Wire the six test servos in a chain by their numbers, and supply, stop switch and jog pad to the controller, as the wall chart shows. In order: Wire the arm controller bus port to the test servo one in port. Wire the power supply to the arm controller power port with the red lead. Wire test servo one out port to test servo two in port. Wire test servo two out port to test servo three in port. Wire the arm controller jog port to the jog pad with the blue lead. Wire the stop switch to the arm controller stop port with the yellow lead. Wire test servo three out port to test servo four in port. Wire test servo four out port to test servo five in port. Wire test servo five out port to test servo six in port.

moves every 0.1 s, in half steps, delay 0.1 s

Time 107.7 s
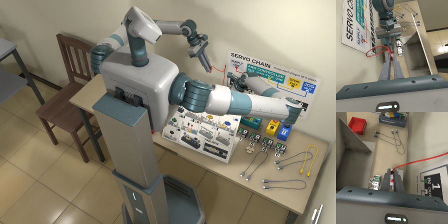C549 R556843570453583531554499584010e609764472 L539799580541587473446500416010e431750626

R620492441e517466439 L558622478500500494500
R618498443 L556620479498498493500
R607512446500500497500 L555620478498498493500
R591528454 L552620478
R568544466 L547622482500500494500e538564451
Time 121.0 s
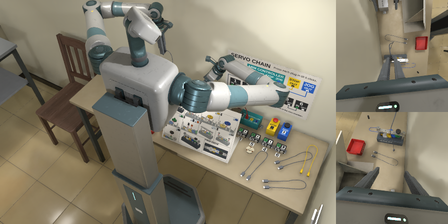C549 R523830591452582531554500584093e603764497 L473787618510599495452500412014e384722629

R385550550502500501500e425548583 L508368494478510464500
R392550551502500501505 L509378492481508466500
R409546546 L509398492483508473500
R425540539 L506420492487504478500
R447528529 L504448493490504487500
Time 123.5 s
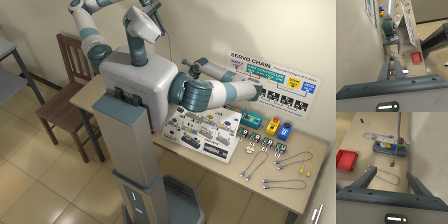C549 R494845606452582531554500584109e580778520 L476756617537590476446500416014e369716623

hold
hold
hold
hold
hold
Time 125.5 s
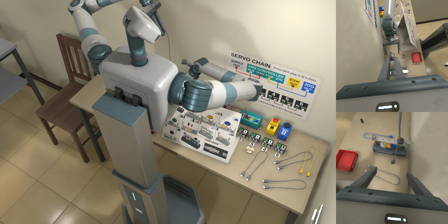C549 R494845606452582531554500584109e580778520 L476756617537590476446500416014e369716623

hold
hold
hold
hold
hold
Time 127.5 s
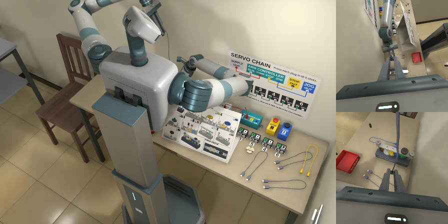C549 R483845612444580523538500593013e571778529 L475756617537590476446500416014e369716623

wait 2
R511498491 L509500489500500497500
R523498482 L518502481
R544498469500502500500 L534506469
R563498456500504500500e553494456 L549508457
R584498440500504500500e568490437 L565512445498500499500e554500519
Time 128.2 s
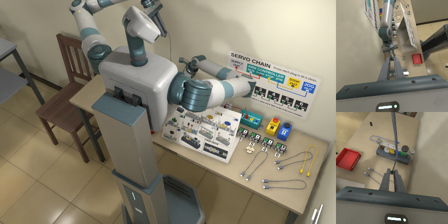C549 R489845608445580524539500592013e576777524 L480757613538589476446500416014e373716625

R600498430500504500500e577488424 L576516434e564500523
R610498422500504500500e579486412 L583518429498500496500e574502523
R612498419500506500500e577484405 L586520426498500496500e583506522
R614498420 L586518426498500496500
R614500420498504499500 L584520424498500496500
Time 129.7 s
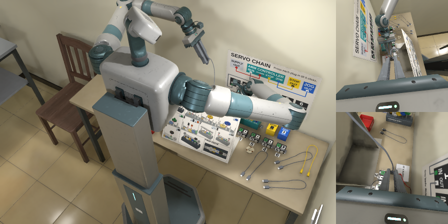C549 R562847557450581530550499586013e611761459 L536772566543586472446500416014e435721629

R566530425e503488437 L558554447498500496500
R543540429498504499500 L543572461497500495500
R516554440498504499500 L526594475497500495500
R500562450 L513612487498500493500
R489560467501502498500 L505624494
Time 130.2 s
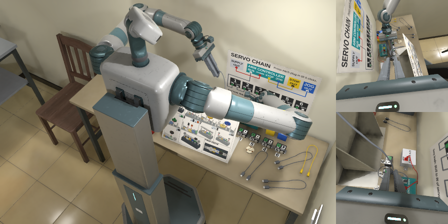C549 R572857543451581531553500585013e610761448 L546790558545584470446500416014e445734626

R488550477 L501632496498500496500
R492536488 L498634496498500496500e489592483
R495522493 L497636497498500496500e485590480
L497634497498498496500e482588477
R496502499 L497634500498498496500e483588473
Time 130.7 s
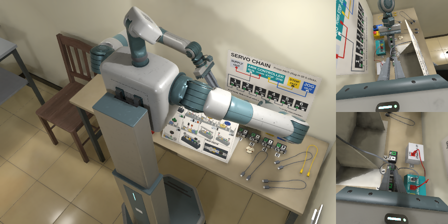C549 R570865540451581532553499585013e609764447 L546816557547583469445500416014e443750623

L500634497498498496500e486586470
L502634494500500494500e493584465
L505630491500500494500
R498498499 L507622488
L509608486
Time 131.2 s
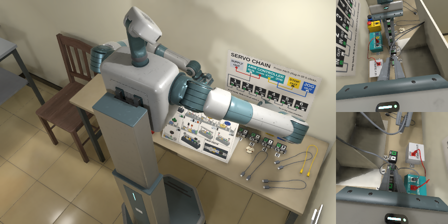C549 R570865540451581531553499585013e609764447 L547846556550581467445500416014e440769616

L509590486500500497500
L506566490
L504546493
L501526496
hold
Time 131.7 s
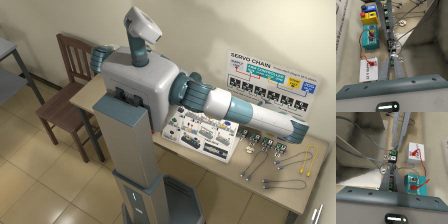C549 R570866540451581531553499585013e609764447 L549863554550580467445500416014e442780609

hold
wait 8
R494498500 L494498500
R493498502
hold
L497498500
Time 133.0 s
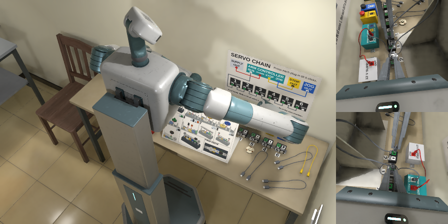C549 R570866540451581531553499585013e609765447 L549864554551580467446500416014e442781608

hold
L497498500
hold
L496502499
R498502499 L496504499
R498506499498500499500 L494510498498500499500
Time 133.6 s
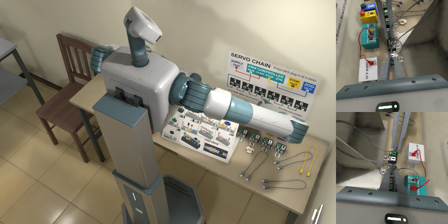C549 R570866540451581531553499585013e609765447 L549865554550580467445500416014e442781608

R497508500 L493514499
R497512500 L493518499
R496514499 L494518500
R496518499 L497520497
R496518499 L497520497
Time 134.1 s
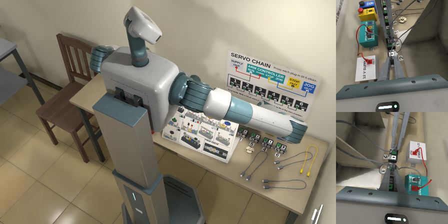C549 R570869540452582531553500585013e608766448 L549868554551579466445500416014e441783607

R496518499 L497520497
R494518500 L498520499
hold
R494508500 L498510499
R496504499 L497506500
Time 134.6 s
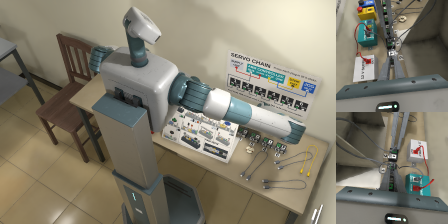C549 R570870540452582531553500584013e608768449 L548870554551579466445500416014e441784606

R496498499498500499500 L497500500
hold
R496496499 L497498500
L497498500500500500500
hold
hold
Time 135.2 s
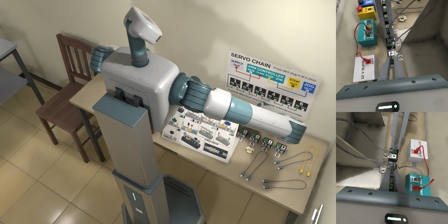C549 R570870540452582531554500584013e608767449 L548870554551579466445499416014e441784606

hold
R496496499500500500515 L497498500500500500514
R496496499500500500509 L497498500500500500509
hold
hold
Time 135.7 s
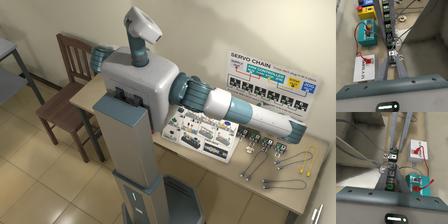C549 R570870540452582531554500584022e608767449 L548870554551579466445499416023e441784606

R501496498 L496496499
R503490497 L492490501
R508478494 L485478506
R515460489 L478462510e482476524
R521446484e514462480 L470448517e474466531
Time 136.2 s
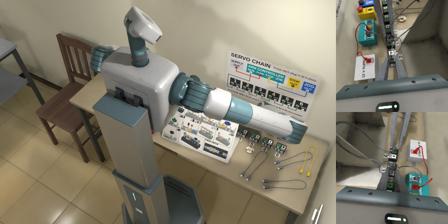C549 R571867539452582530554500584022e609765447 L547867555551579466445499416023e439782608

R529436480 L465438520e468460536
R529436480 L465438520e466462534
R527442481 L469444518e470466530
R517456486 L476458514e479474522
R509472492 L484474507500500500500e490482512
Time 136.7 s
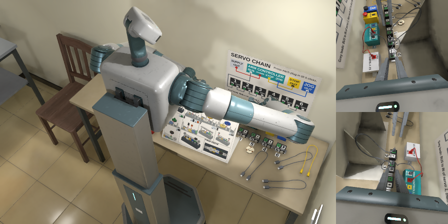C549 R578855535452582531554500584022e611756441 L540855560551579466445499416023e432775615

L490488502
hold
hold
hold
Re504494508
Re509482518
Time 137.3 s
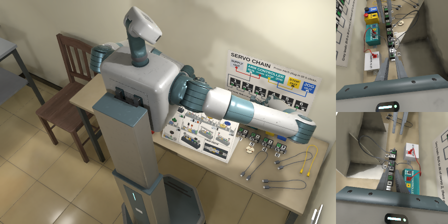C549 R578853535452582531554500584022e611755440 L539854560551579466446499416023e431774616

Re512474523
Re514470524
Re512472526
Re512470526
Re511472527
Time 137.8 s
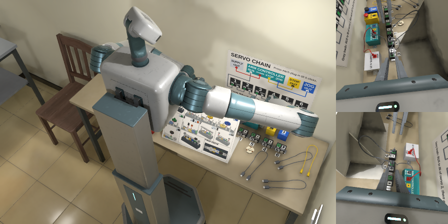C549 R578853535452582531554500584022e614748445 L539854560551579466445499416023e431774616

Re511470530
Re510472529
Re508474530
hold
R498498499500500500500
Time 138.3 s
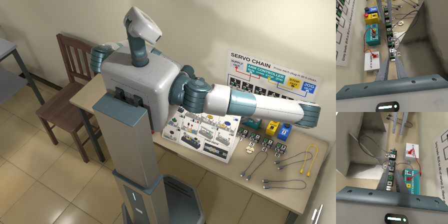C549 R578853535452582531554500584022e616743449 L539854560551579466446499416023e431774616

hold
hold
hold
R502488504498504499500 L493490502
R505476512498508496500e505478509 L486482507500500500504
R513456522494514492500 L473474517
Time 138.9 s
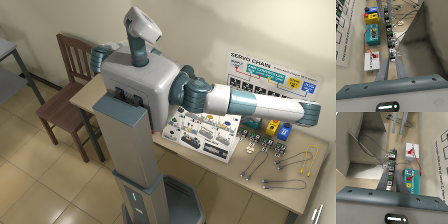C549 R578853535452582531554500584022e616742450 L539854560551579466445499416023e431773616

R520438529492520488503 L454472527500500500507
R529420540487526484500 L430474543
R534406547486532483500 L410476555502500501505
R533400551483536480500 L395482563
R526406550481538482500 L385486568502500501504
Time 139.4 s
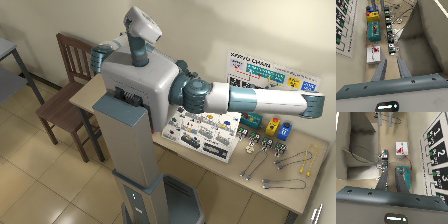C549 R585837543467589531569500573025e618728453 L526848569550580467446500416036e415766622

R508428546479540482500 L383490571e391446518
R487454541477540484504 L380492572500500503505
R456488534477540486500 L382492573
R433516527477538486500 L382492573500500503504
R411540522476538488500e483532626 L383490571
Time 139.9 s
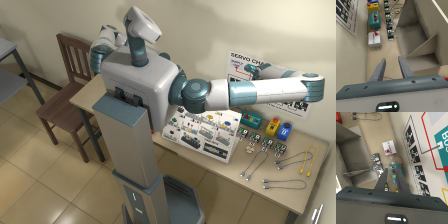C549 R583827552486596523587501549029e618721469 L501846585550581468446500416049e390755624

R398552519476538488500 L383490571502500501505
R391560515475540489500 L380492572e400458479
R389560514475540492504 L383492571502500501503
R389562514474540494500 L389492567
R389562514474538497500 L400492560500500503500
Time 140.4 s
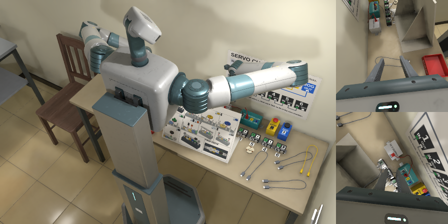C549 R564837557498600508597500525034e613729494 L478845600549581469446500416057e371747621

R389562514474538497500e426562626 L419492550
R389560511474538499500e419564615 L438494537
R389558514474538499500e416564604 L462496523
R388552518475538502504e413566591 L478498510502500501503
R386544524475538505500e411564582
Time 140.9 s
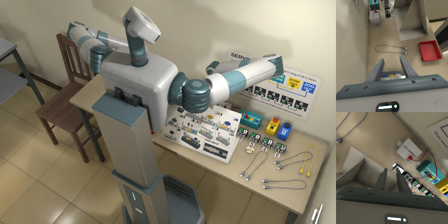C549 R537852561499599486600500492033e593746525 L461843611549582469446500416057e357744615

R383536530475538505500
R383526537476538506500
R382516545475538508503
R381510549477538509500
R380506553477538512500e401546550
